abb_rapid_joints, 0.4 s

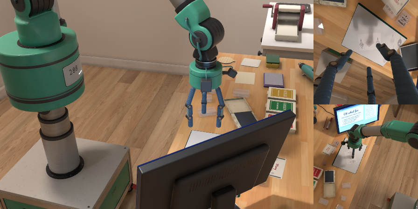R joints 17 28 35 74 0 43 90, 772 -223 145, 0 0 -100, 96 -29 0, 89. Torso joints 159. Camera 957 -1205 826, -29 80 -53, 95 31 -4
MoveAbsJ [16.8,28.2,34.8,74.4,0.1,42.6,90.1], vmax, fine, tool0;
g_MoveTo 89.2;
Set_torso [158.8];

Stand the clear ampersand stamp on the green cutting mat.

Stop;
